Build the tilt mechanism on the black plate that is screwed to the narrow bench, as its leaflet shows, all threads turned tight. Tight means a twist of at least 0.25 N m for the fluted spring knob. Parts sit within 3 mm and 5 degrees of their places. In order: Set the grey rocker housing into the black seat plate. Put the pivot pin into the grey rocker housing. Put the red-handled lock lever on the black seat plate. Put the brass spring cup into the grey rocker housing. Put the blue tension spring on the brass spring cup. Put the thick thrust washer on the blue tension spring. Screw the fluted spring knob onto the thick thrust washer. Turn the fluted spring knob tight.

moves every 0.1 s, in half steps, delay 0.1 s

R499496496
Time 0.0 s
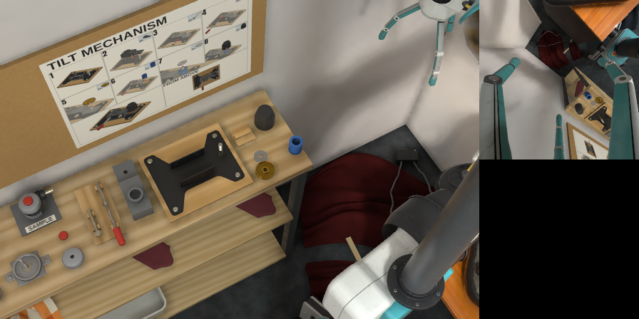C563 R607821490500600500421500438175t500404700i583548700m417548700e673763427

B500505500
B498517500
R496496495 B496533500
B495548500
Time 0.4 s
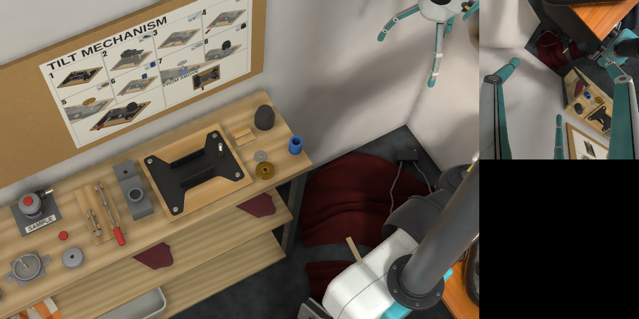C563 R604822487499600499421499438175t500404700i583548700m417548700e668763423

B495557501
B494559501
B494553501
B495541500
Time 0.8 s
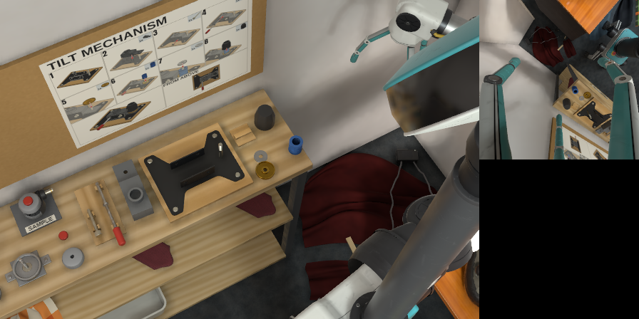C563 R586820470500600500421501438175t500404700i583548700m417548700e655763411

B497525500
hold
hold
hold
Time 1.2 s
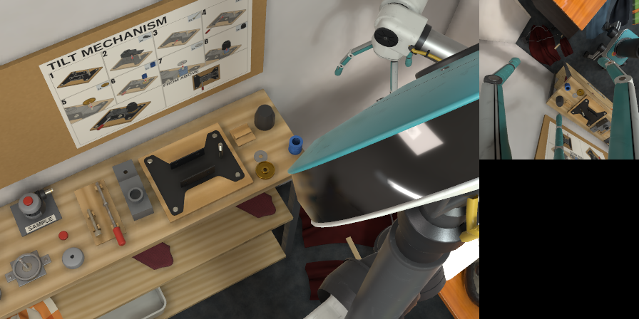C563 R580820464500600500421500438175t500404700i583548700m417548700e647763402

hold
hold
hold
hold
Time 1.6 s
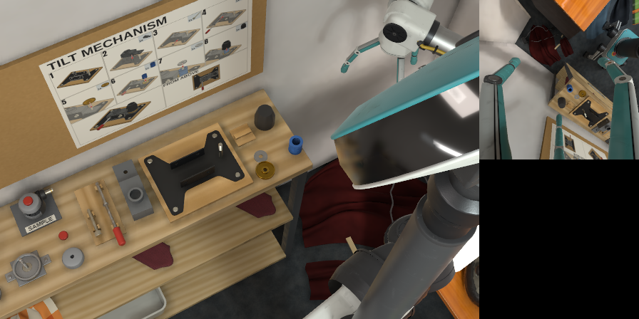C563 R582821466500600499421499438175t500404700i583548700m417548700e647763403

hold
hold
hold
R487504494 B500500500
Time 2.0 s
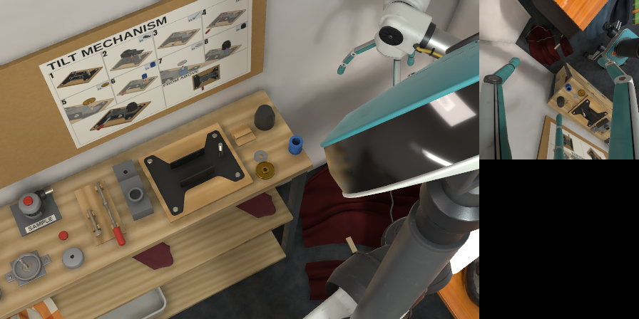C563 R580821465500600500421500438175t500404700i583548700m417548700e647763402

R468510488500498500500t500503500i498499500m502499500
R439520479500496500500t500508500i493496500m507496500
R417528475t500512500i490494500m510494500
R396538470500494500500t500511500i490495500m510495500
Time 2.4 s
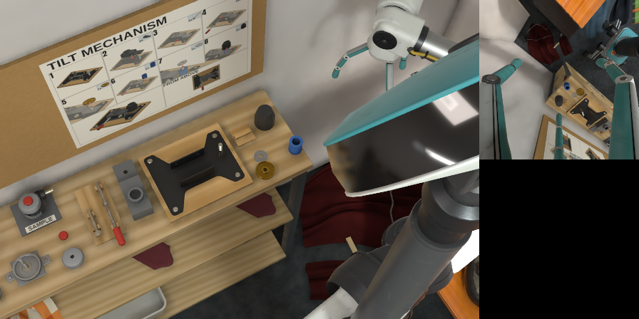C563 R573824463500600500422500437162t500412700i576544700m424544700e644765406

R382544466500494500500t500511500i491495500m509495500
R372546463500492500500t500511500i490495500m509495500
R369548462500492500500t500511500i491494500m509494500
R369548460t500511500i491494500m509494500
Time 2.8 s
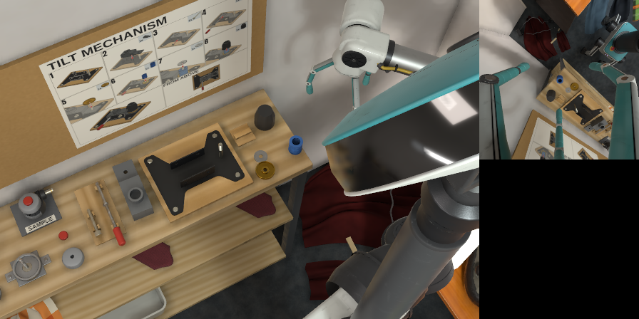C563 R556830458500600500424500435137t500426700i565538700m435538700e636772413

R369548460501494502500t500511500i491494500m509494500
R369548460501494502500t500511500i490495500m510495500e409558548
R369548462501492502500t500511500i490495500m510495500e405558543
R369548462500492500500t500511500i490495500m510495500e400552540
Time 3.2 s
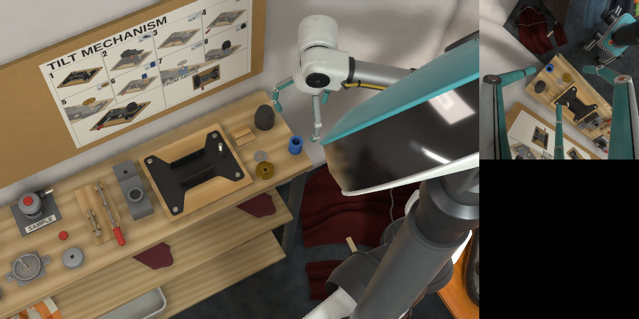C563 R535839452500600499427500432109t500440700i553531700m447531700e622782422

R369548462502492499500t500511500i490494500m510494500e393556534
R369548462503492501500t500512500i490494500m510494500e391552529
R369548462t500512500i490494500m510494500
R369548462501494502500t500512500i490494500m510494500
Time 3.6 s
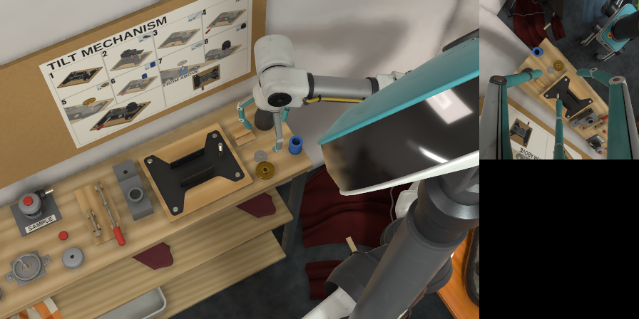C563 R511848446500600500430500429076t500457700i539523700m461523700e599794430

R369548462501494502500t500505500i490494500m510494500
R369548462501492502500t500505500i495497500m505497500
R369548462501492502500t500501500i499499500m501500500
R371548461501492502500t500510498i491495498m509495498
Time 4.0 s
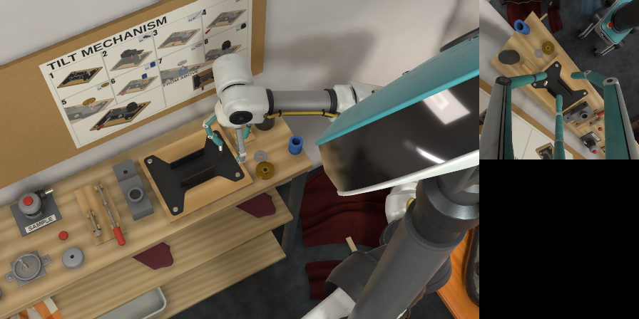C563 R493855442500600500432500426058t500464700i531518700m469518700e584799431

R369548462503492501500t500502500i498499500m502499500
R369550462t500507499i491495498m509495498
R369548462503494501500t500496501i503502501m497502501
R371548461501494502500
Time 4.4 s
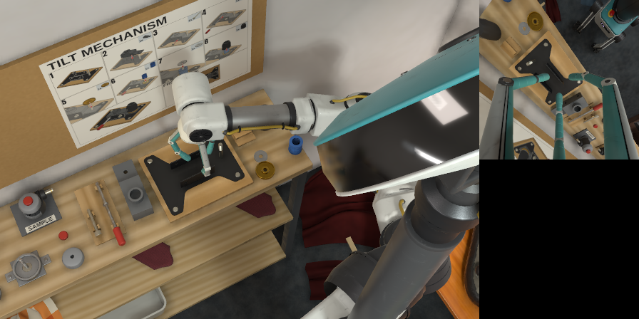C563 R472863436500600500435500424044t500471699i524514699m476514699e564805429

R371548461501492502500i505503501
R369548462501492502500t500499500
R372548463503492501500
R378546463503494501500
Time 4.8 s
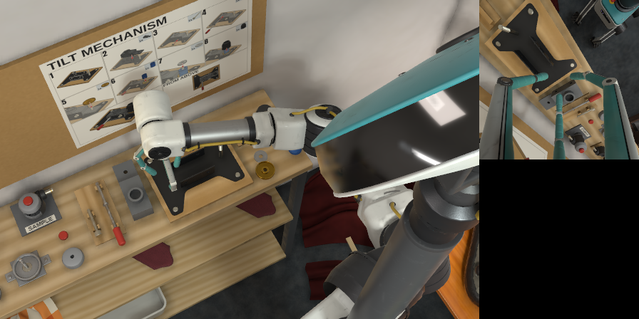C563 R451872430500600499439500421054t500467700i529517700m471517700e544807424

R390546467503494501500
R417542475
R445538484
R473526491501498502500
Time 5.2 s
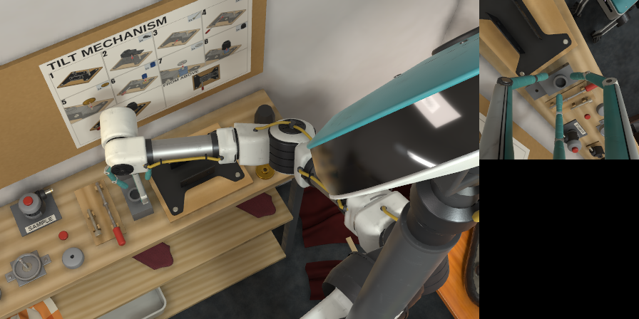C563 R433880425501600500441500419054t500467700i529517700m471517700e524808414

hold
hold
hold
R499498498
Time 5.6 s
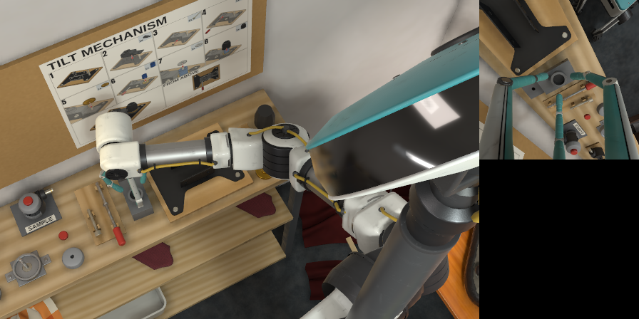C563 R432882425500600500442500419054t500467700i529517700m471517700e523808413

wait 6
R500496494
hold
hold
hold
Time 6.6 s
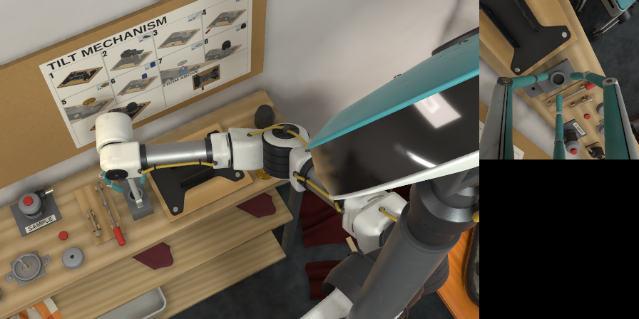C563 R432882425500600500442500419054t500467700i529517700m471517700e523808413

hold
R499508498
R500518500502500499500
R500530500
R500534500
R501530497
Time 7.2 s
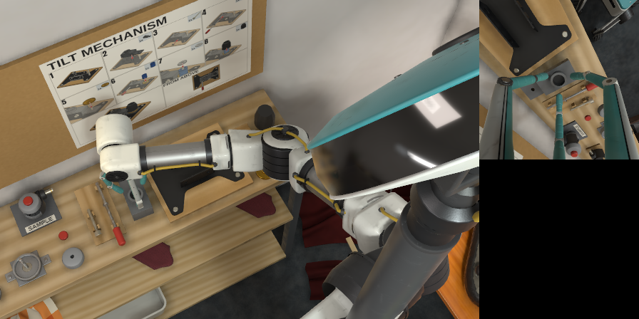C563 R432884425500600500442500419054t500467700i529517700m471517700e523809412

R501524497
hold
hold
R499500496
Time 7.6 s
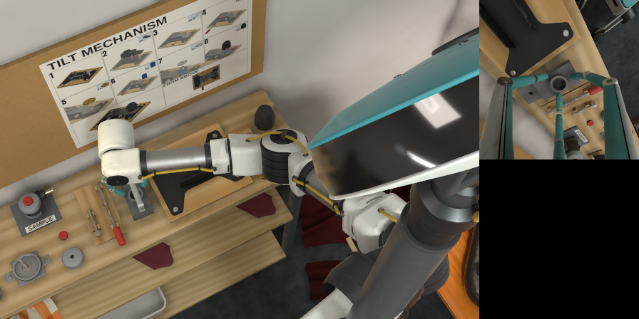C563 R432889425500600500442500419054t500467700i529517700m471517700e523811411

Rt500503500i498498500m503498500
Rt500509500i493496500m508495500
Rt500512500i490494500m511493500
Rt500502500i499499500m501499500
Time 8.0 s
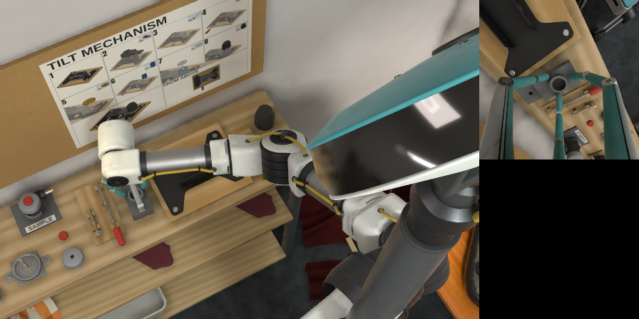C563 R432889425500600500442500419042t500473700i525514700m477514700e522811411

Rt500506498i492495497m508495497
Rt500516495i481489493m520489493
Rt500525491i470483488m530483487
Rm530483487
Ri471483488
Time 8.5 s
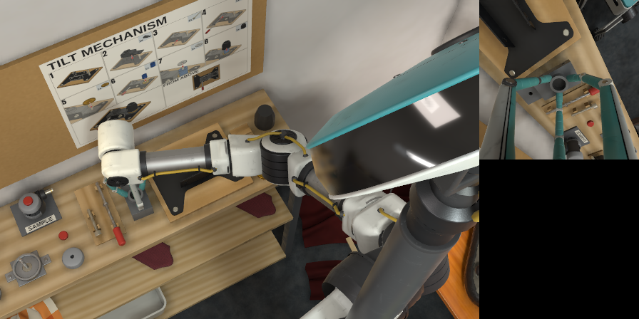C563 R432890425500600500442500419034t500476699i520512699m481512699e522811411

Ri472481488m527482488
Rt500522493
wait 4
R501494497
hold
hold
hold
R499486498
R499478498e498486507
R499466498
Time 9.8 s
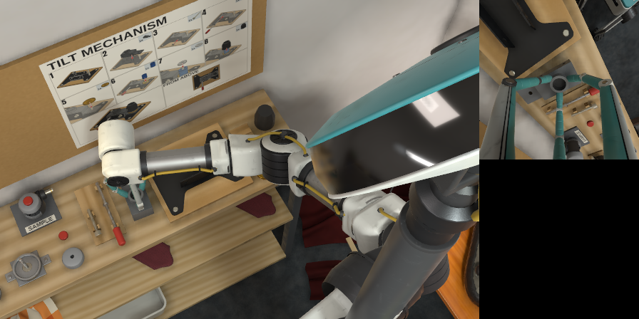C563 R432889425500600500442500419034t500477698i520513698m481512699e523811411

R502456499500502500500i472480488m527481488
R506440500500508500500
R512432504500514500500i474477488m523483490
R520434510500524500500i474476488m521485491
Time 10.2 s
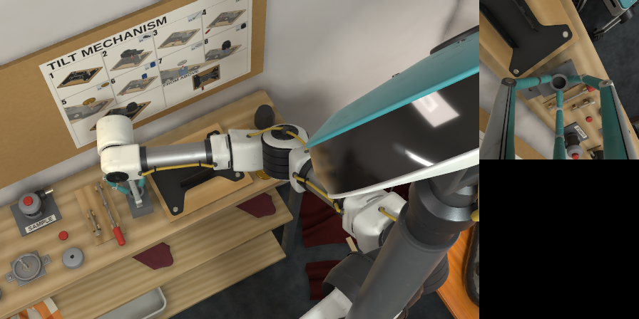C563 R432883425500600500440500420032t500475699i519515699m485510698e524808414

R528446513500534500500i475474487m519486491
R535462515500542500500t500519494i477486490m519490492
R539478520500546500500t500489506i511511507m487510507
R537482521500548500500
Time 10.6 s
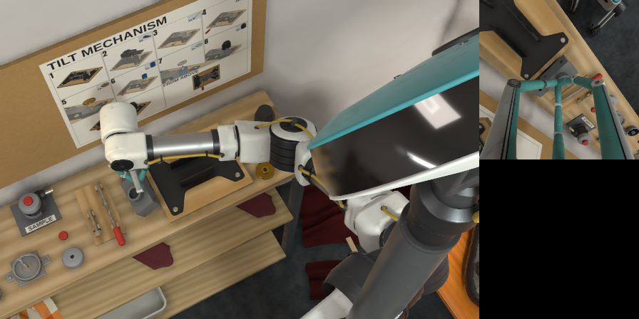C563 R436874428500600500426500433000t500492694i505499693m497501693e529807417

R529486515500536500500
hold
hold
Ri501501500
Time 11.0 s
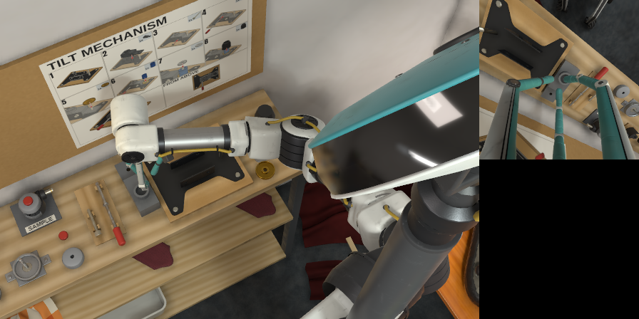C563 R441872431499600500415499448025t500480700i516509699m484509699e532808418

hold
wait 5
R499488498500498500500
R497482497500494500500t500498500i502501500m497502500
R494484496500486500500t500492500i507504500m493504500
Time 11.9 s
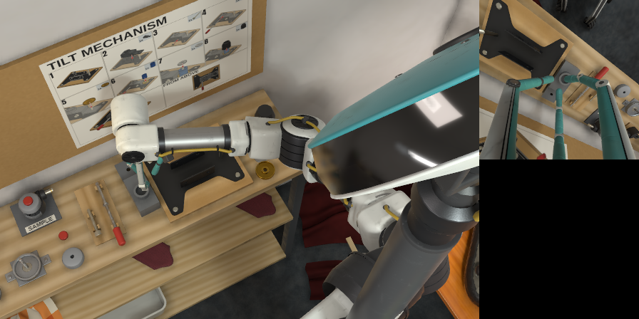C563 R441872431500600500415500448026t500480700i517510699m484509699e532808418

R491496493500478500500t500487500i511507500m488507500
R488510490500468500500i510506500
R485520488502462499500
R483526489502458499500i502501500
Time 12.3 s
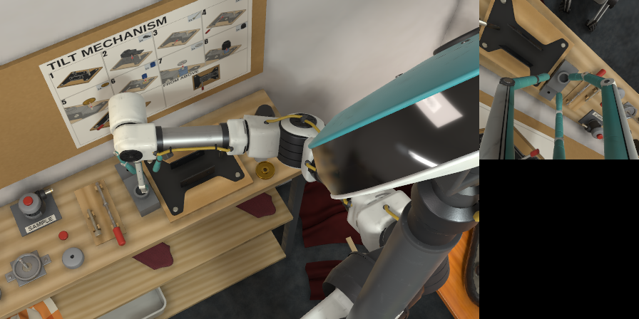C563 R439872430500600500422500437052t500467700i528516700m472516700e530807418

R483528489500456500500
R483528489500458500500
R486528490500462500500
R488530491500470500500
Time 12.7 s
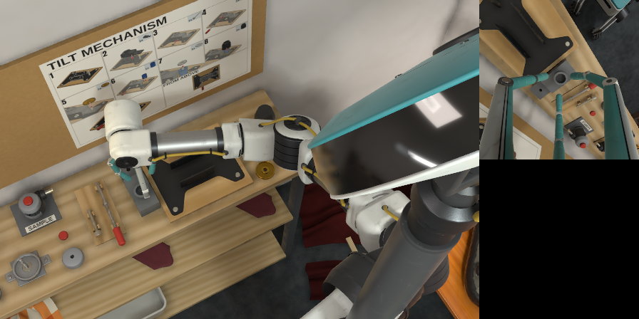C563 R437876429500600500437500422054t500467700i529517700m471517700e528807417

R493532492500480500500
R494524494
hold
hold
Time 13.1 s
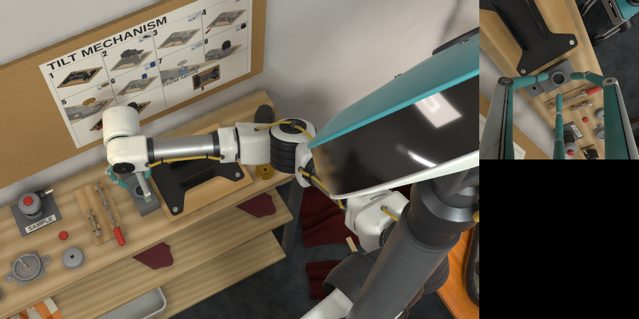C563 R435881428500600499449500414054t500467700i529517700m471517700e527808415

hold
R501498497
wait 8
R499510498
R499522498502498499500
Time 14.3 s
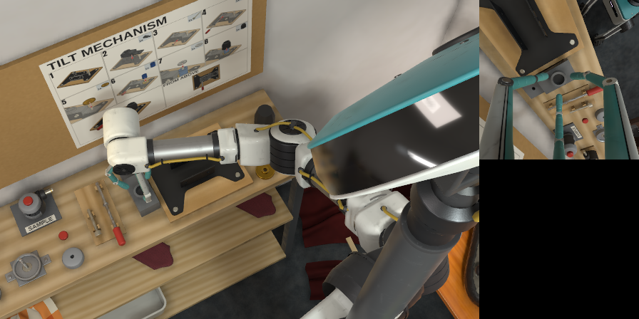C563 R435882428500600500449500414054t500467700i529517700m471517700e527808415

R499532498
R499534498
R501530497
R501524497
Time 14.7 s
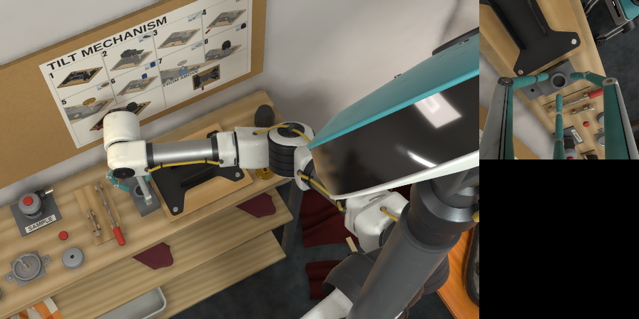C563 R435887428500600500450500414054t500467700i529517700m471517700e526810414

R501514497
hold
hold
Rt500504500i498498500m502499500
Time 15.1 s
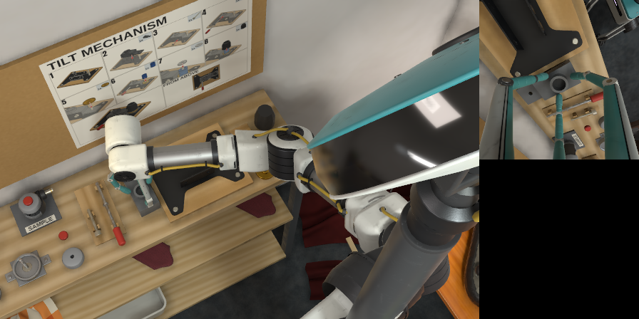C563 R435889428500600500450500414054t500467700i529517700m471517700e526811413

Rt500510500i493496500m507496500
Rt500513500i490494500m510494500
Rt500506500i490495500m510494500
R499498496t500500499i496498500m504497500
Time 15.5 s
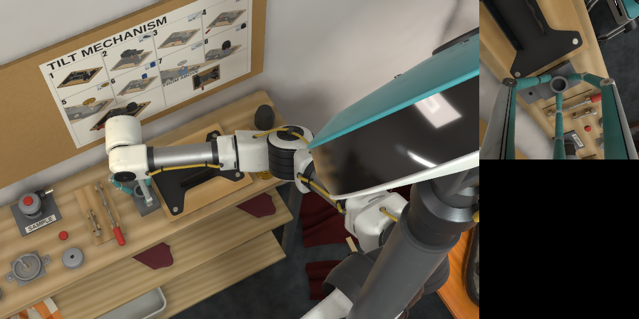C563 R435890428500600500450500414037t500476701i522513700m478513700e526811413

Rt500511496i490494496m511494496
Rt500522493i478488491m522488491
Rt500529490i469483486m531483486
Ri469482487m531482487
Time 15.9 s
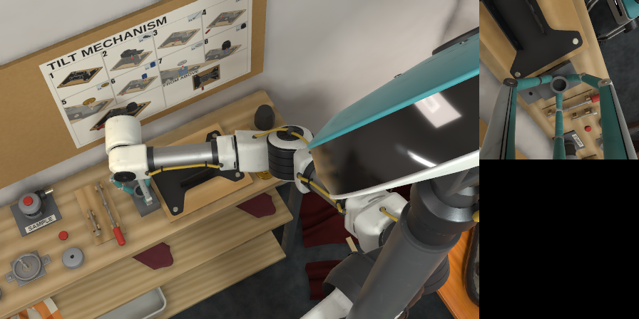C563 R435890428500600500450500414034t500478699i521512699m479512699e526811413

Rt500525492
hold
Rm531483487
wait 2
R501490497
R501480497
R501468497
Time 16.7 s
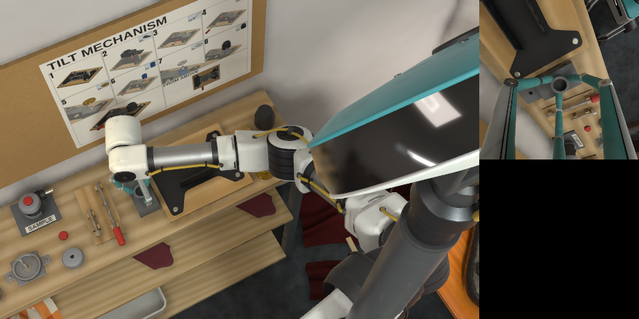C563 R435889428500600500450500414033t500479699i521513699m479512699e526811413

R499456498501502502500t500524492i469481486m532483486
R504444501501508502500
R508432504501514502500
R517434507500522500500
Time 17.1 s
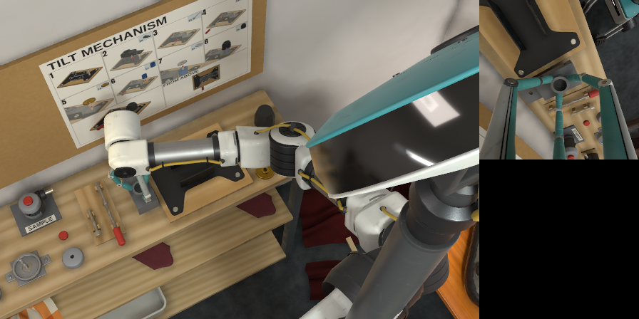C563 R435883428500600500448500415033t500479699i521512699m480512699e527810415

R520444510500530500500
R527460511500540500500e521494516
R531470516500546500500e525496516
R531476516500548500500
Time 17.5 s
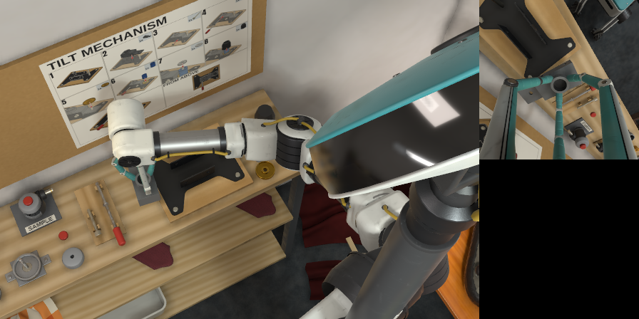C563 R439875430500600500434500425033t500479699i521512699m480512699e530808417

R534478518500548500500
R533478516500548500500m532484486
R533478516500550500500
R534478518500550500500
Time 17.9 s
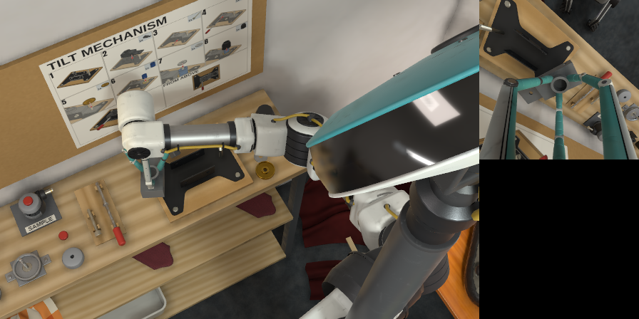C563 R444872433499600500416499446033t500479699i521512699m480512699e535808420

R531478516500550500500
R532478518500548500500
R531478516499548498500
R534478518499548498500
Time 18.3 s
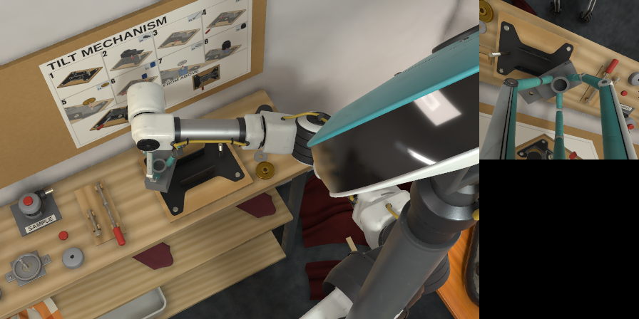C563 R450869437499600500403499474033t500479699i521512699m480512699e540810421

R534478518500550500500
R534478518502550499500
R533478516502550499500t500523493i468482486m532484486e529492515
R533478516500548500500e531480521
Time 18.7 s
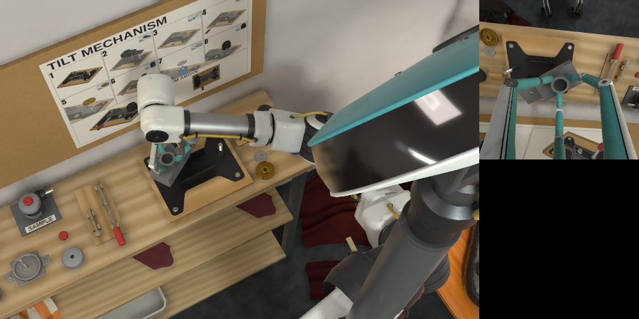C563 R456867440499600500400499502033t500479699i521512699m480512699e545811422

R534478518500548500500e533480520
R534478518500548500500e529486515
R531478516500548500500e529484515
R531480514499546498500e530476519
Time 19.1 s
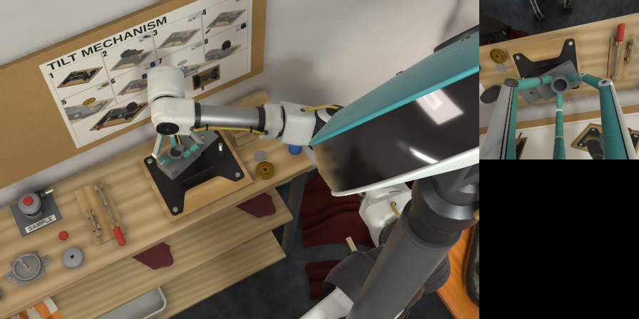C563 R461864443499600500404499528033t500479699i521513699m480512699e550809425

R528482513499542498500
R523492511500536500500
R518504508500530500500
R512518504500520500500
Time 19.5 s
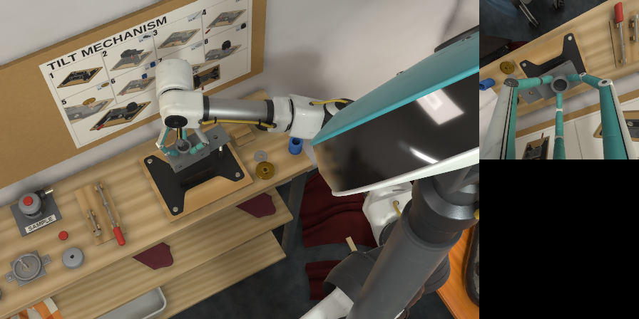C563 R465863446499600500412500547033t500479699i521513699m480512699e553806427

R509524501500512500500
R504518499
R502508499t500522493m533485486
hold
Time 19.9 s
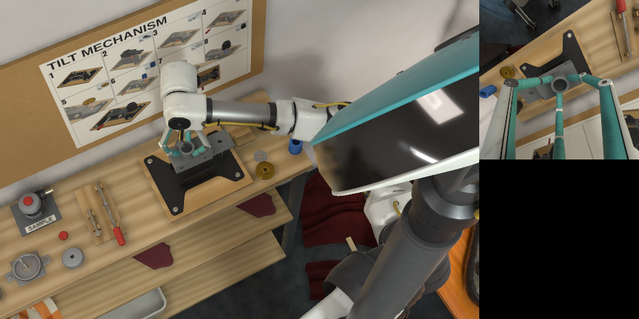C563 R466867447499600500415500553033t500479699i521513699m480512699e555809426

hold
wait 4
Ri467483486m533484486
hold
hold
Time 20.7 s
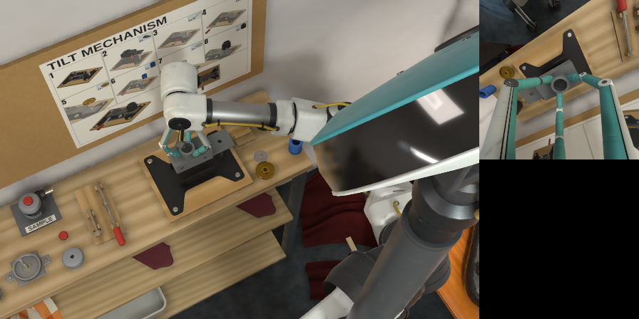C563 R466867447499600500415500553033t500479699i521513699m480513699e555809426

R503498497499500503500
R505502496499500504500
R505508496
R503512497
R501514496
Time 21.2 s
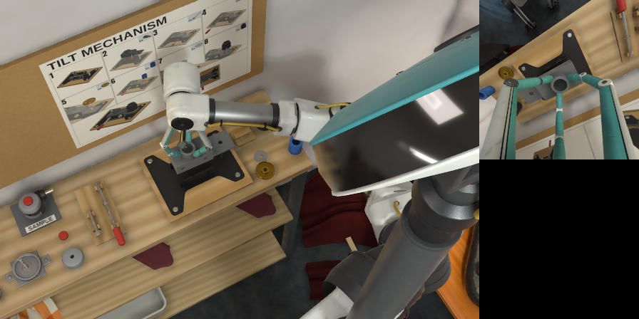C563 R467868447498600499415498553033t500479699i521513699m480513699e557810426

R501516496
R501524496
R499530498
R499532498
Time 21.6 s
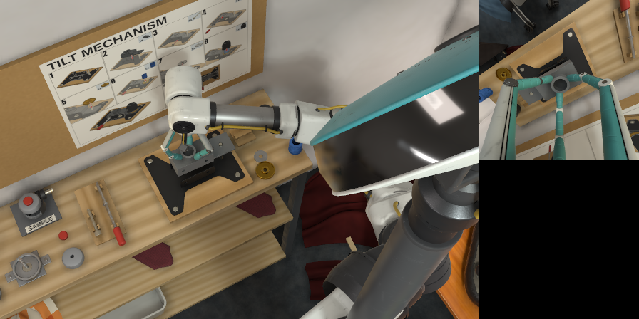C563 R467872446497600499415498553033t500479699i521513699m480513699e557812425

R499528498t500521494i466483485
R501522496
R501518496
R501512496
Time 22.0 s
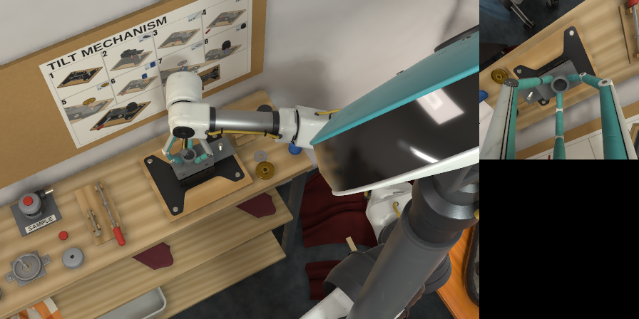C563 R467877447497600499415498553033t500479699i521513699m480513699e557813424

hold
hold
hold
hold
